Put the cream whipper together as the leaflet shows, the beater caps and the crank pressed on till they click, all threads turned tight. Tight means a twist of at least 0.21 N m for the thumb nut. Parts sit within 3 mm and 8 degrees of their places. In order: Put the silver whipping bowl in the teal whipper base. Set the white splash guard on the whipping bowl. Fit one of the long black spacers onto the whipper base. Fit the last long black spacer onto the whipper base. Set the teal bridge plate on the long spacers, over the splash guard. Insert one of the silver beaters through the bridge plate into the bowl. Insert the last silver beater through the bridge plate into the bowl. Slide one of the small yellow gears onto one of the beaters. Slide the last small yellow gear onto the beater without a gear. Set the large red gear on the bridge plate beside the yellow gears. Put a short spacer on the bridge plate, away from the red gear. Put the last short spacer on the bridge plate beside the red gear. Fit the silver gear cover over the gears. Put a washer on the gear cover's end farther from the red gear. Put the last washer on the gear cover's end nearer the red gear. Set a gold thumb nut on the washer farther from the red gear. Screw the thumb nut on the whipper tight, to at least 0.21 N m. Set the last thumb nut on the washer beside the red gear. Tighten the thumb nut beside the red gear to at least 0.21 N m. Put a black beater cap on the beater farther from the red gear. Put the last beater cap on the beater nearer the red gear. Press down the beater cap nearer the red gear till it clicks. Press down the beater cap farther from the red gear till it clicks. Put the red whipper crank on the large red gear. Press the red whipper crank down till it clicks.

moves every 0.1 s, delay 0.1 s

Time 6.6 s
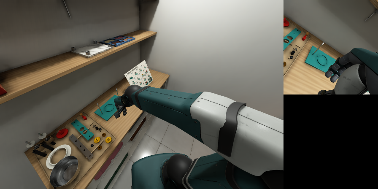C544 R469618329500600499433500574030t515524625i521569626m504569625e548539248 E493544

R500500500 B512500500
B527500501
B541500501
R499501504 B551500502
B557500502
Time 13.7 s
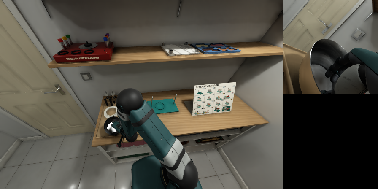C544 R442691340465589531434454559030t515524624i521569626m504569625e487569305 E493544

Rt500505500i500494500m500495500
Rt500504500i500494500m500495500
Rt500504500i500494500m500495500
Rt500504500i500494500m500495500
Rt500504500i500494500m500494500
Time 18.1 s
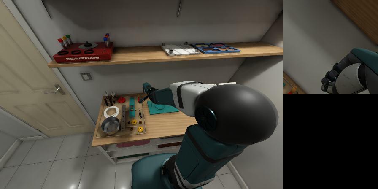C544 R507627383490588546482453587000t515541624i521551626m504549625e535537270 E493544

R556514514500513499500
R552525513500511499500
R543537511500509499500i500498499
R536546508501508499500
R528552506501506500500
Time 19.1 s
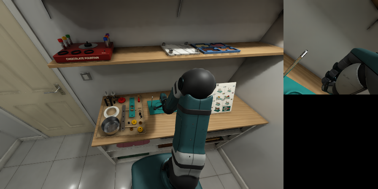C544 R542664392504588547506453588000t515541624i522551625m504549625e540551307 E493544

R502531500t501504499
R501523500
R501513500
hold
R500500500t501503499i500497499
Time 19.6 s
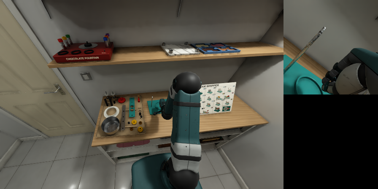C544 R543679392504588547507453588000t515541624i521551626m504549625e542561320 E493544

R500500499500500500500
R498500499m500501500
R485498495500497500500t500498500i500502500m500505501
R470496490500493500500t500489500i501514501m500514501
R458494486500491500500t500484500i501517501m500518500
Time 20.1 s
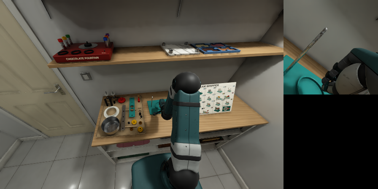C544 R541679392503588547505453588000t515541624i521551626m504551625e540561319 E493544

R453494483500489500500i500515500m500515500
R451494481500489500500
R450495480500488501500i499503499
R450496478500488501500
R450496477500488500500
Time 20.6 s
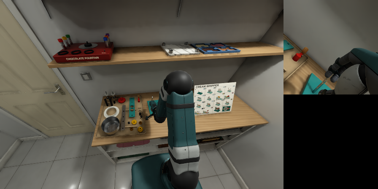C544 R517676383494588547488453588029t515525624i521569626m504569625e530557315 E493544

R451496475500487500500
R452496474500487501500
R453496473500487501500
R453496472500487501500
R453497470499487500500
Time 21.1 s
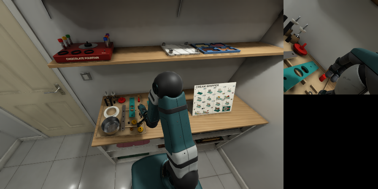C544 R493674370484588545469453582030t515525624i521569625m504569625e519554309 E493544

R454498470499487500500
R454498469500486501500
R455498467500486501500
R456498466500486501500
R459499466500487500500
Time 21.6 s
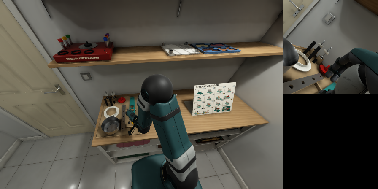C544 R469673354474588539450453573030t515525624i521569625m504569625e509553301 E493544

R462499468499488500500
R466499471499489501500
R471500474500491501500
R478500479500493500500
R487500488500496500500
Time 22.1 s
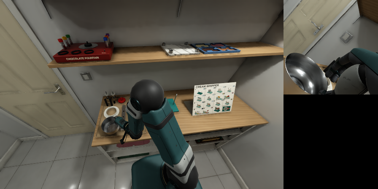C544 R451672338466588533436453561030t515525624i521569625m504569625e501553295 E493544

R494500495
hold
hold
R500500499500500500500
hold
R500506499
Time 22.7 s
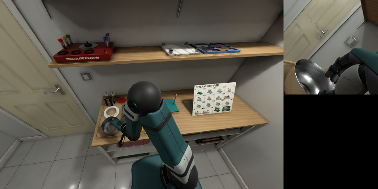C544 R447672335465588531434453558030t515525624i521569625m504569625e500553293 E493544

R499517497
R499525497500499500500
R499526498
R500523499
R500519499
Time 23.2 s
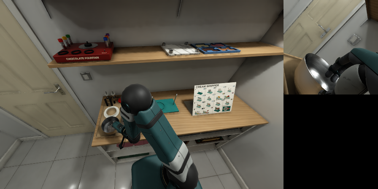C544 R447681334465588531433453558030t515525624i521569625m504569625e493560299 E493544

R500513500
hold
hold
hold
Rt500504501i500495500m500495500
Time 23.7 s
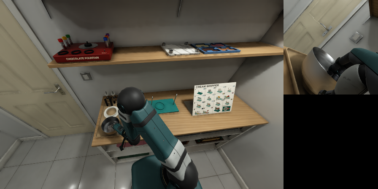C544 R447687334464588531433453558030t515525624i521569625m504569625e489566302 E493544

hold
Rt500504500i500495500m500495500
Rt500505500i500495500m500495500
Rt500505500i500495500m500495500
Ri500495500m500495500
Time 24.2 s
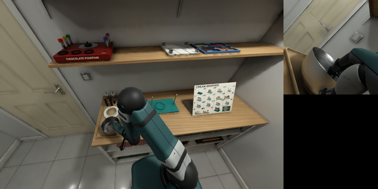C544 R447687334464588531433453558019t515529624i521563625m504563625e489566302 E493544

Rt500505500i500495500m500495500
Rt500505500i500495500m500495500
Rt500505500i500494500m500495500
Rt500500499i500494500m500494500
R500500500t500503499i500497500m500499500
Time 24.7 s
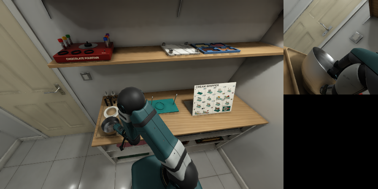C544 R447687334465588531433453558005t515535625i521556626m504556626e489566302 E493544

Rt502517494i499491496m500496497
Rt504532486i498483490m501492494
Rt506540478i498477486m501487492
Rt505537479
hold
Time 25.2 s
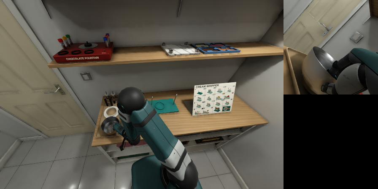C544 R447687334465588531433453558000t515539624i522552625m505554625e489566302 E493544

Rt504530485i498480490m500489494
Rt504525489i498483492m500490495
hold
hold
R500488500
R501475501
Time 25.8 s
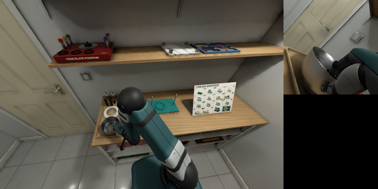C544 R447687334465588531433453558000t516539624i524552625m505554625e489565302 E493544

R504463504500502500500
R508455510500503501500t504530485i495482490m500488493
R514457520500506501500t505534482i495479488m500486492
R519461530500509501500t506537480i495477487m500485492
R522465535501510501500t507536480m500485491
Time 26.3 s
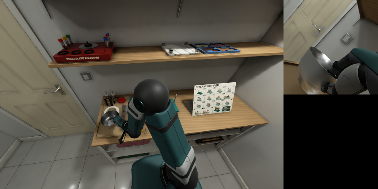C544 R451667340467589532437454563000t514539624i522552625m505555625e504550292 E493544

R524466537501510500500
R524467537501510500500
R524467538501510500500
R525468538501510500500
R526468538501510500500
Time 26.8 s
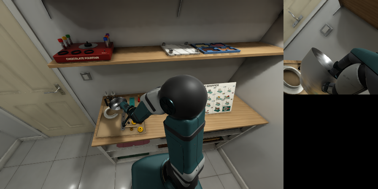C544 R463650359473589538449454573000t514540623i521552625m504555625e520542283 E493544

R528468537501510501500
R530469536501510501500
R533471535501510500500
R537473532501510500500
R541475529502510500500
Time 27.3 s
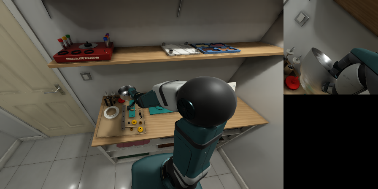C544 R478634378480589541463454581000t514540623i521552625m504555625e528539278 E493544

R545478525502511500500
R548481521501511500500
R551485516501511500500
R553489511501512500500
R555494506501512500500
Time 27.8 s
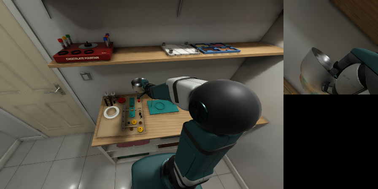C544 R502624389489589545480454586000t515540623i521552625m504554625e533538273 E493544

R556501502501512499500
R555509500501511499500
R551520499501511500500
R545529499501510500500
R538539499501508499500
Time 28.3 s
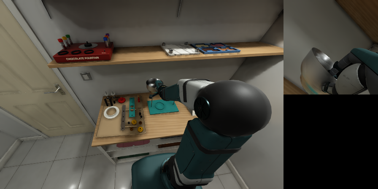C544 R529629390498589546498454589000t515540623i521552625m504554625e536538273 E493544

R531545499501507499500
R524549499501505500500
R518551500501504500500
R512550499
R508546499501501500500t508535481m501484491
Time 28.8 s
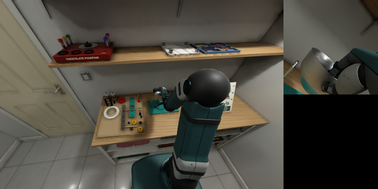C544 R542655390503589546507454588000t515540623i521552625m504554625e539543293 E493544

R505540499501501500500
R503535499
R502528499
R501521499
R501510499
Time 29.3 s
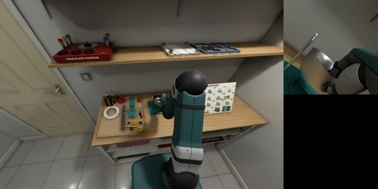C544 R544674389504589546508454588000t515540624i521552625m506554625e541555313 E493544

R500503499501500500500
hold
hold
hold
R501500499502500499500
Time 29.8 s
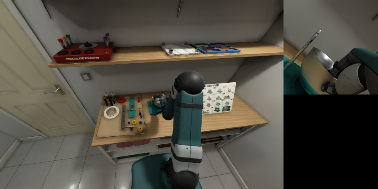C544 R544676389504588546508453588000t515540624i521552625m506554625e542558316 E493544

R501502497503500498500
R501504497503500498500
R501505497503500499500
R501504497503500499500
R501504498
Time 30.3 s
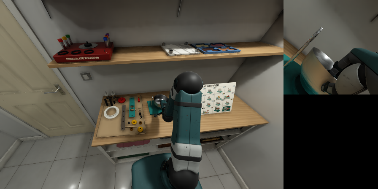C544 R545678388506587550507450586000t515540624i521552625m506554625e542560318 E493544

R500504499
R500505500
R500505500
R500504500
R500504500
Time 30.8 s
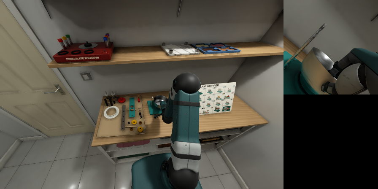C544 R545681388506586550506450586000t515540624i521552625m506554625e543563321 E493544

R500504499
R500504499
R500502499m500484490
hold
hold
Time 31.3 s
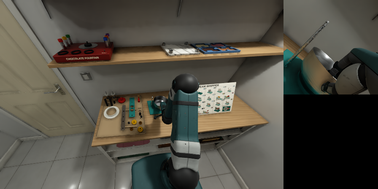C544 R545683388506586550506449586000t515540624i521552625m503554625e543565323 E493544

hold
R501500500500500500500t506527487i498482491m503488493
Rt502510497i499494498m501496498
Rt500499500i500501500m500501500
Rt500497500i500503500m499503500
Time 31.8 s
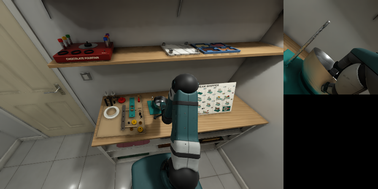C544 R545684388506587550506450586000t515538624i521553625m502554625e543565324 E493544

Rt500496500i500505500m499505500
Rt500486500i500516500m500516500
Rt500486500i500514500m501513500
Rt500491500m502508500
Rt500498500i500503500
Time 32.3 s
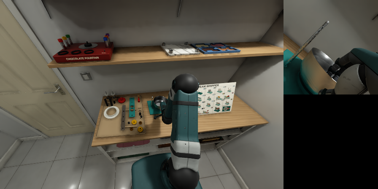C544 R545683388506586550506449586029t515524624i521568625m502569625e543565324 E493544

Rm501500500
Rm501500500
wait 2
R500483500t500504500i500499500m500498500
R497469499499499500500t501516496i499491498m500494498
R482471497497496500500t501506499i500497499m500498499
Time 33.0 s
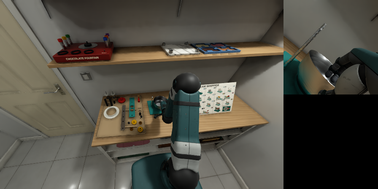C544 R545679388506586550506450586027t515526624i521568625m504568625e543563321 E493544

R466482496495492500500t502517495i499488497m500493498
R455494496494490500500t500499501i500501501m500500501
R449502495493489500500t501509497i500494498m500496499
R447506494493488500500t499489503i501506502m500502501
R446506495493488500500m500502501
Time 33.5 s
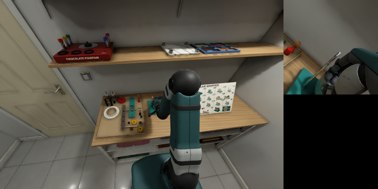C544 R525674386499591542492459591007t516540621i521560623m504563624e534554311 E493544

R445506495492488500500
R444507495492488500500
R444507495493488499500
R444506496493488499500
R444506496493488498500
